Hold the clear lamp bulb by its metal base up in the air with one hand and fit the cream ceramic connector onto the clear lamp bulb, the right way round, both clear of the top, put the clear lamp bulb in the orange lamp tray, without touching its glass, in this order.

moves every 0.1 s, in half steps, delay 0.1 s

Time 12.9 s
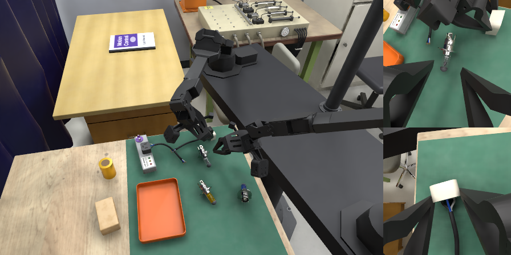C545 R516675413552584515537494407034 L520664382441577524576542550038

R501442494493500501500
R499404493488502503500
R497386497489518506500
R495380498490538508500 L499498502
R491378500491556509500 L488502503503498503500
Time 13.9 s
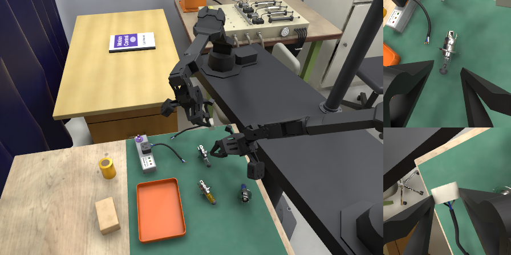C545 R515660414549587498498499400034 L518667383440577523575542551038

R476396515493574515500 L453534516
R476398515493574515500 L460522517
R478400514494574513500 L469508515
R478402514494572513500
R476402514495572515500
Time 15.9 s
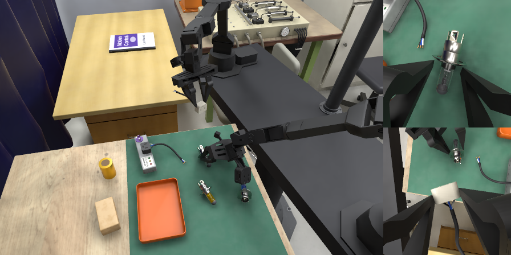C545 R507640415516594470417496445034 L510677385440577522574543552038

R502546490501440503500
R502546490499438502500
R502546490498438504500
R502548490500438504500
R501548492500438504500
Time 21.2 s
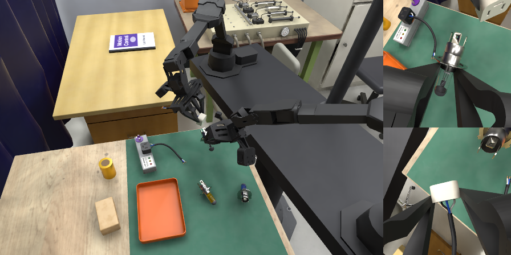C545 R507654414540589479447504415034 L512657388446580525578537550018

R503380503494576517500 L518388543508506501500
R507390490492566518500 L510418546507506499500
R509404480488554517500 L500446544505506498500
R509422480487534514500 L496466533503504499500
R506432483485518509500
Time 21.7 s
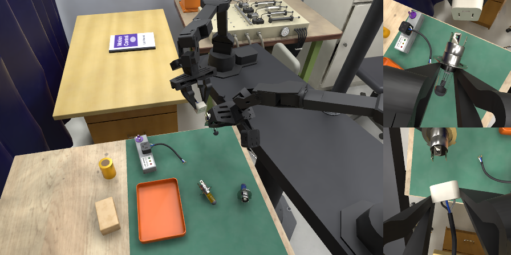C545 R507641414518594470413501451034 L515645394451583528582532548018

hold
hold
hold
R501444498
hold
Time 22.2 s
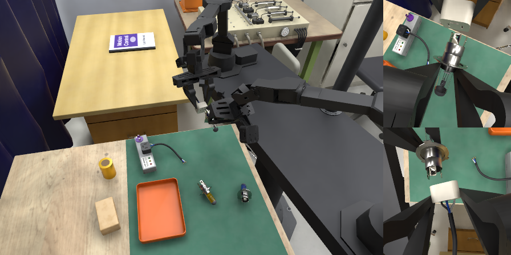C545 R507639412513594468409498458034 L515645396453583528583531547018

R506456501492506503500
R514470502503512499500
R521472503505516498500
R522470499506514496500
R517474497501510498500
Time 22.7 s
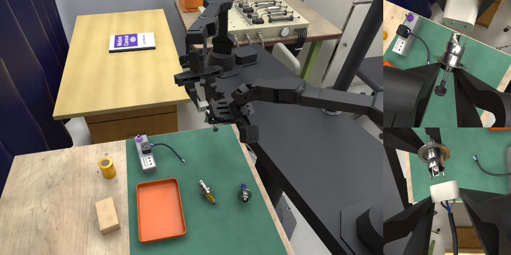C545 R509639413512595470407501464034 L515645396453583528583531547018

R510480493
R506484492497502501500
R504484491
hold
hold
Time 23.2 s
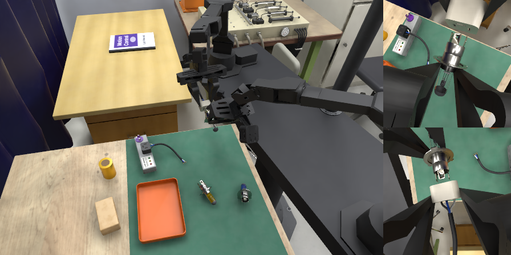C545 R511638412512595471406502467034 L515645396453583528583531547018

hold
R504488491498502499500
R504490486498504499500
R507490484
R507490484
R506488487496500500500
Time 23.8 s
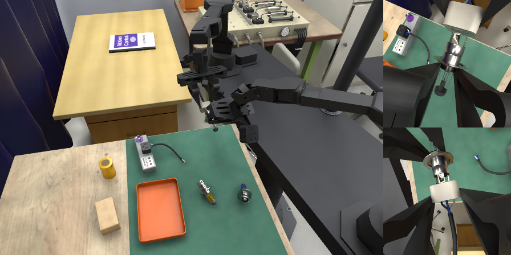C545 R511638411512595472405503468034 L515645396453583528583531547018

hold
hold
R505486489 L494482513504502502500
R506486483494498499500 L493482516505504502500
R508488477 L490480522
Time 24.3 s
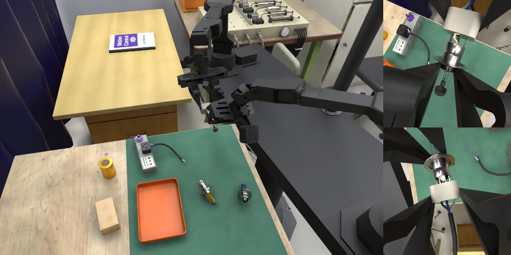C545 R511638410512595472405503469034 L514645396453584528583531547018

R512490473492496499500 L490478528506504505500
R518490471492494499500 L490474537
R523490469 L492470542507506508500
R527488470 L495466546
hold
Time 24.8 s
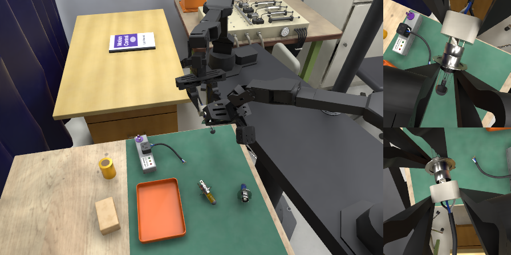C545 R509639408511595472405502469034 L512646396454584527583530547018

hold
R538484473489494495500
R540484474
hold
L507462549511510509500
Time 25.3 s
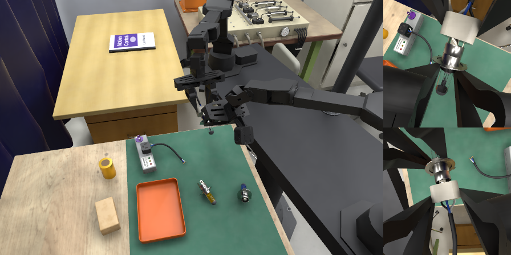C545 R508640408511596472405502469034 L511647395454585526583531547018

R539486472490488493500 L506460551511516509500
R540488470491482491500 L503458552510520511500
R540488470 L501458555510520511500
R540488470
R544488471489496495500 L508458561514504508500
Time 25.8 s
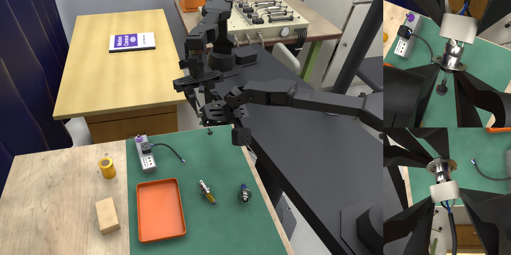C545 R508640407513595473406503465034 L510647395454585528585532543018

R548488471488504497500 L514456561515496507500
hold
L515456564
R550480476490490493500 L513450565512514512500
R550478476491484491500 L510448566511522514500
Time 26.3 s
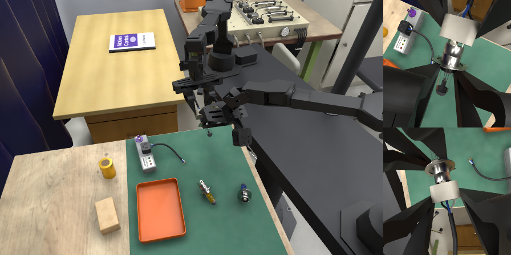C545 R507641406511595472405502468034 L510648394454585525583530547018

R550478476491482491500
hold
R547482473487496494500 L512452560516506509500
R550482472486504496500 L514452561516498507500
R550482472486506496500
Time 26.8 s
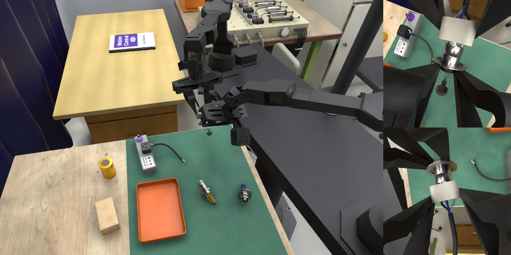C545 R507641407513596473406503465034 L510647395455585527584531544018

R551480475488500497500
R552478477489490495500 L512448562512514512500
R549478478491482491500 L509448563511522514500
hold
R546478475 L507450562514518513500
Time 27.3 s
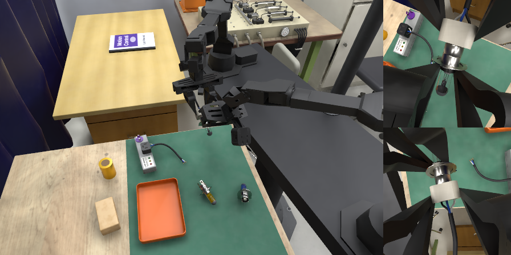C545 R507641406512595473406503466034 L510647395455585527584531544018

R547480473490488493500 L509452559
hold
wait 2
R549482474489494495500 L512454556513508510500
R549482478488498497500 L516456553511504509500
R546478486488500497500 L519458546511502509500
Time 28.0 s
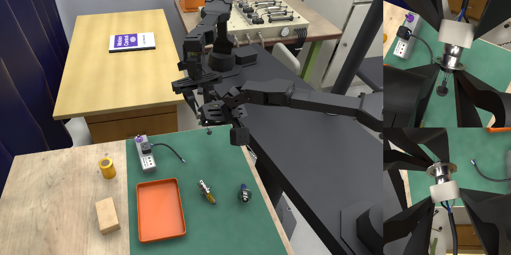C545 R507641407513596474407503465034 L510647395455585528585531543018

R544474495490500498500 L523460537509502509500
R541470505 L524462529
R534462511494500499500 L523460517509502509500
R527452514 L521454507
R518446514 L516450498
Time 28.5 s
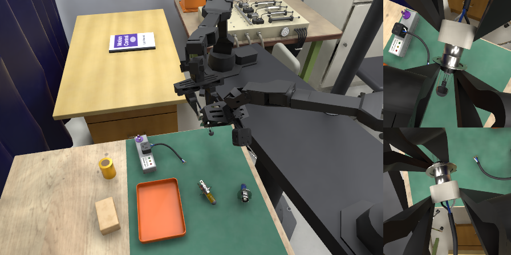C545 R509643408514596474406504466034 L512649397456585527585530544018

L509450495
hold
hold
hold
hold
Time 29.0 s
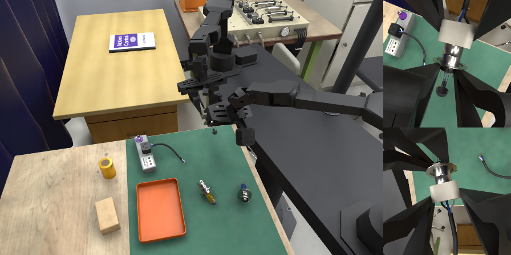C545 R511643409515596475406505466034 L514649398456585529585529544018

R499450506 L498456495505500509500
R500452504490500502514 L500460500506500507500
hold
hold
hold
R499450506
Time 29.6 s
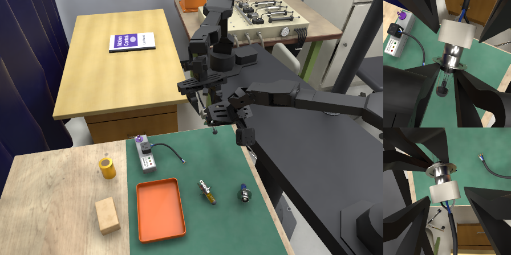C545 R511643409515596475406505466048 L514649398456585530585529544018

R500436520
R499416537
R495394559488502508500
R495382579485504515508 L495462496504500506500
R503386596484506521500 L482472481500504504500
R514398605483506523500 L463482461497508503500
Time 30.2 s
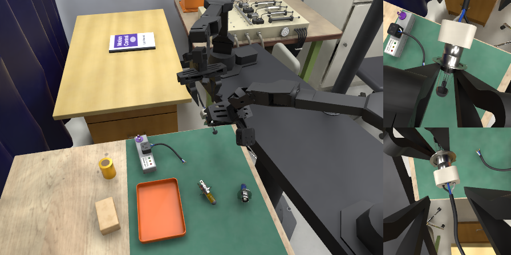C545 R511636415513596474406503467048 L514649398456585530585529544018

R527416611480508524500 L440484434494510504500
R537434613480506524500 L426488410492512503500
R538448600481506522500 L419490391492512503500
R533460583485504519500 L417490382490512502500
R522468554 L414492378490512502500
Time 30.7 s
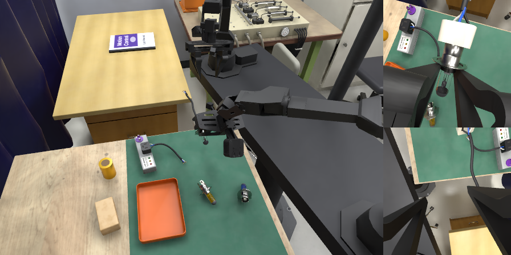C545 R515626435498595468405488471056 L505649385458586528588531535018

L416496379490514502500
R506474516 L416500379490514502500
L420504381489514504500
L419510383489514504500
L420518385489514504500
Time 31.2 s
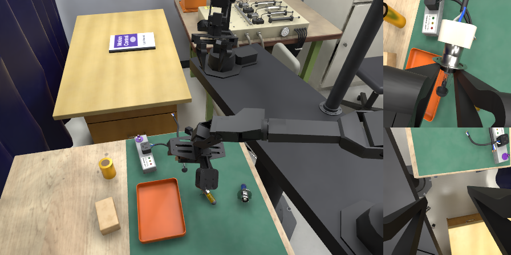C545 R518625441493594466405483473056 L490652362462589525592533522018

L423532389489514504500
L429546398489512504500
L444550420489510504500
L457548444491508505500
L473528468
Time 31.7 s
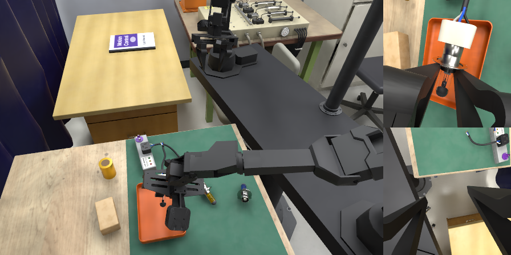C545 R518625441493594466405483472056 L478660344464591522593534511018

L481506485498504505500
hold
hold
hold
hold
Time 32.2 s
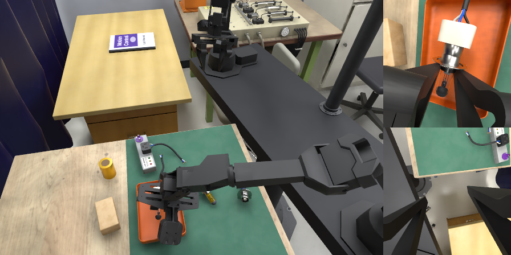C545 R518625441493594466405483472056 L475668338465592520594534506018

L496502500
L499522502503500503500
L501532503
L502532501503498499500
L498520499
L496510498
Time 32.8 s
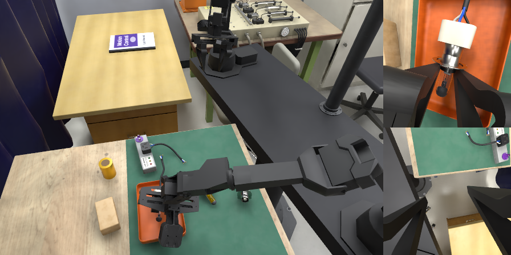C545 R518625441493594466405483472056 L475672339465591521594535506018

hold
L495496498
hold
L496494498
L493468501501500507500
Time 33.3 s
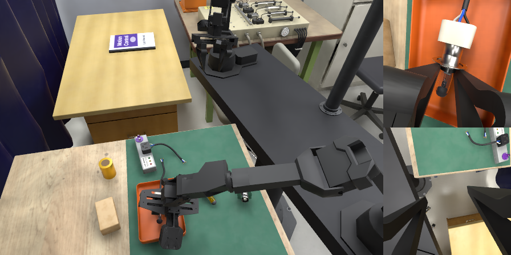C545 R518625441493594466405483472056 L475675339466592521594534507018

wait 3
L493468501499500506534
hold
hold
L493468501
L495466502
L503440499
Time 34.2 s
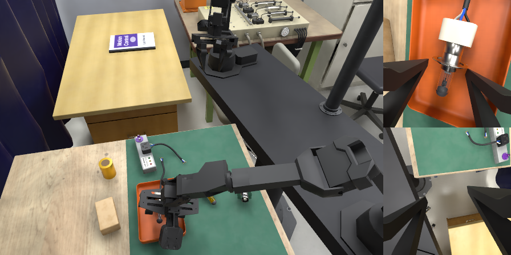C545 R518625441493594466405483472056 L475675339466592521594534507052

L513406495502500510500
L532370492498498510500
L551338490491496511500
L570328490484494511500
L586336495480494511500
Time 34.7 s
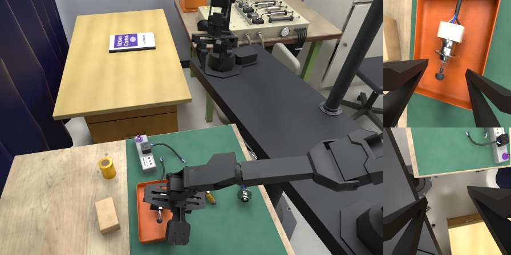C545 R518625441493594466405483472056 L481665337467593518594533507052

L585354501478494510500
L575376503481494509500
L553404504487496509500
hold
hold
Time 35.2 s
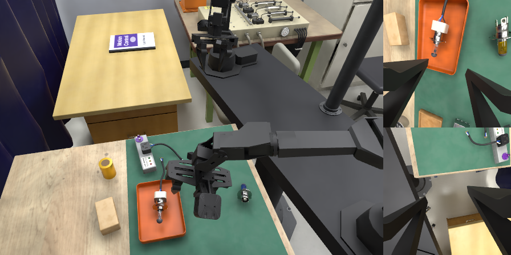C545 R518625441493594466405483472056 L494648337466594505594534507052

L510454502499500508500
hold
L505454502
hold
hold
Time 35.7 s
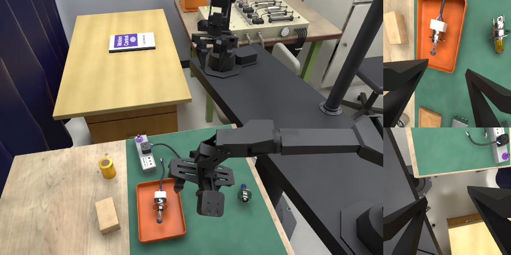C545 R518625441493594466405483472056 L495648337466594504594534507052

hold
hold
hold
hold
hold
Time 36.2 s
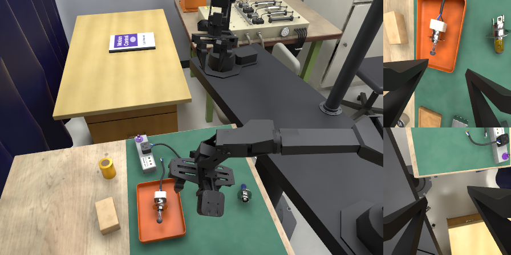C545 R518625441493594466405483472056 L495648337466594504594533507052

done
